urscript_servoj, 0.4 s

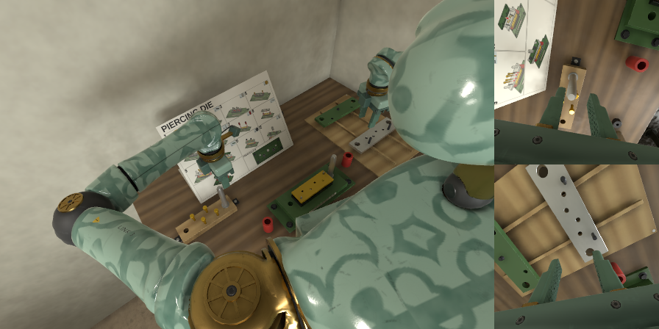R joints 89 51 -103 86 -117 85 -77, 505 -330 114, 0 0 -100, -100 3 0, 46. L joints 86 47 -92 109 112 -100 18, 438 210 162, 0 -1 -100, -97 -25 0, 32. Torso joints 390. Base. Camera -12 215 779, 60 -12 -79, -33 -94 -12
servoj([1.5489, 0.8909, -1.8052, 1.5016, -2.0471, 1.4818, -1.3436]) # right
rq_move(149) # right
servoj([1.4938, 0.8255, -1.6056, 1.9052, 1.9609, -1.7541, 0.3141]) # left
rq_move(180) # left
set_torso([0.390])
set_base([0.000, 0.000, 0.0000])

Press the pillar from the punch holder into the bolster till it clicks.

servoj([1.5484, 0.8888, -1.8054, 1.4999, -2.0476, 1.4817, -1.3429]) # right
servoj([1.4772, 0.8636, -1.6009, 1.8974, 1.9446, -1.7446, 0.2662]) # left
set_base([0.000, 0.000, 0.0001])
